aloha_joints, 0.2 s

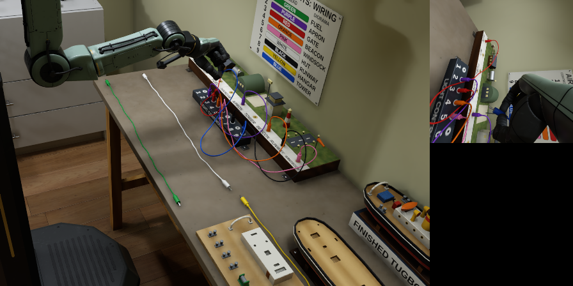R joints -2 -9 111 13 -44 -70, 599 29 168, 60 -38 -70, 60 80 8, 0, tips 22 44 127, 25 67 130, 8 54 76, -13 51 67. Torso joints 792. Base. Camera -91 -1141 916, 41 69 -60, 89 -44 10
[-0.028, -0.150, 1.933, 0.223, -0.770, -1.223, 0.00, 0.022, 0.044, 0.127, 0.025, 0.067, 0.130, 0.008, 0.054, 0.076, -0.013, 0.051, 0.067, 0.792, 0.000, 0.000, 0.000]

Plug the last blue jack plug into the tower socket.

[0.078, -0.102, 1.840, 0.462, -0.721, -1.549, 0.00, 0.025, 0.059, 0.119, 0.028, 0.052, 0.121, 0.008, 0.053, 0.077, -0.013, 0.051, 0.067, 0.792, 0.000, 0.000, 0.000]
